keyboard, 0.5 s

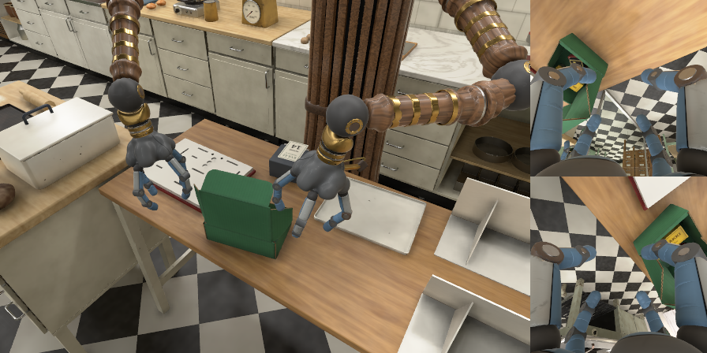R -292 674 742, 20 96 -19, 87 -27 -42, 102, tips 0 -61 179, 61 0 179, 0 61 179, -61 0 179. L 76 642 611, -26 97 -1, 90 24 -36, 102, tips 0 61 179, 61 0 179, 0 -60 179, -61 0 179. Base. Camera 863, -2 65 76, 100 3 0

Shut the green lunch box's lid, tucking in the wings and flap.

L> d4 f27 s9 i2 q5 j1 x1
